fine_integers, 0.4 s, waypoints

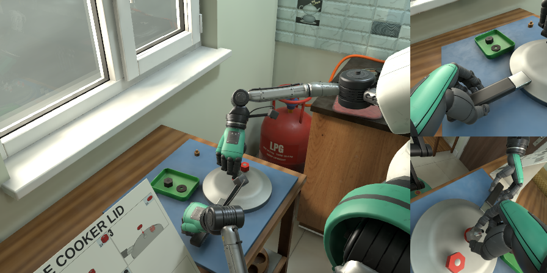R 519 -42 76, -1 -1 -100, -40 92 0, 11, tips 14 27 124, 16 63 125, 6 43 71, -10 40 63, -21 40 57. L 478 145 45, 9 -40 -91, -99 -13 -4, 26, tips 16 -25 124, 21 -66 125, 5 -66 125, -13 -64 121, -28 -62 108. Base. Camera -2 690 819, 54 -62 -56, -76 -64 -3
51879,-4152,7581,6346,-30676,109,1061,1361,2741,12391,1607,6269,12469,610,4335,7147,-965,4044,6292,-2094,3979,5695,47762,14496,4460,21337,-18875,4981,2623,1562,-2474,12441,2137,-6633,12535,451,-6560,12507,-1286,-6379,12149,-2768,-6212,10823,0,0,0

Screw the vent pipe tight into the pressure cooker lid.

51720,-4153,7660,-6174,-30717,95,0,1751,4751,11797,1865,4532,11863,612,4340,6741,-965,4046,5936,-2097,3985,5409,47711,14511,4467,21360,-18878,4985,1106,1461,-5573,11341,2081,-5001,11964,407,-5958,12301,-1238,-5904,11987,-2636,-6002,10797,-8,-3,-2
